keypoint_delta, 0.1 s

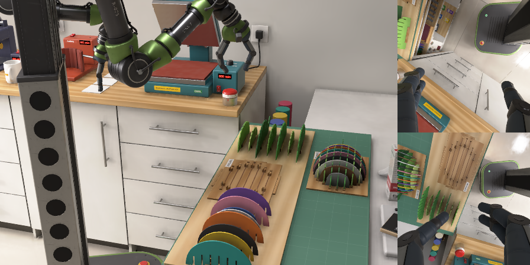R 110 496 1658, 0 100 0, -99 0 -14, 50, tips 0 -34 145, 12 33 147, -12 33 147. L -303 602 1864, 31 95 4, -94 31 -13, 126, tips 0 75 145, 12 -74 147, -12 -74 147. Base. Camera 859, -1 40 92, 100 2 0

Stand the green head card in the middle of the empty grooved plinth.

R501501500505499500496499499t500500500i500500500m500500500 L501500500499500500500500500 B529533431
